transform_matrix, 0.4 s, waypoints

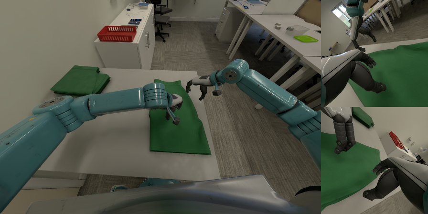R 538 -232 87, 0 0 -100, 79 61 0, 65, tips 15 7 124, 21 87 125, 4 87 125. L 434 -96 88, 0 -1 -100, -72 70 0, 66, tips 15 -6 125, 21 -87 126, 4 -87 125. Base. Head -6 54. Camera 161 -7 522, 58 -6 -81, -10 -100 0
right matrix: -0.608 0.794 0.004 0.538 0.794 0.608 0.000 -0.232 -0.002 0.004 -1.000 0.087; gripper: 0.065; thumb: 0.015 0.007 0.124; index: 0.021 0.087 0.125; middle: 0.004 0.087 0.125
left matrix: -0.698 -0.716 -0.002 0.434 -0.716 0.698 -0.005 -0.096 0.005 -0.003 -1.000 0.088; gripper: 0.066; thumb: 0.015 -0.006 0.125; index: 0.021 -0.087 0.126; middle: 0.004 -0.087 0.125
base: 0.000 0.000 0.000
head: -0.100 0.948

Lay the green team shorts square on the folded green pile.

right matrix: -0.385 0.923 0.001 0.513 0.923 0.385 0.001 -0.229 0.000 0.002 -1.000 0.085; gripper: 0.075; thumb: 0.015 0.001 0.124; index: 0.021 0.092 0.125; middle: 0.004 0.093 0.125
left matrix: -0.546 -0.838 -0.001 0.447 -0.838 0.546 -0.002 -0.067 0.002 0.000 -1.000 0.085; gripper: 0.076; thumb: 0.015 -0.001 0.125; index: 0.021 -0.093 0.126; middle: 0.004 -0.093 0.125
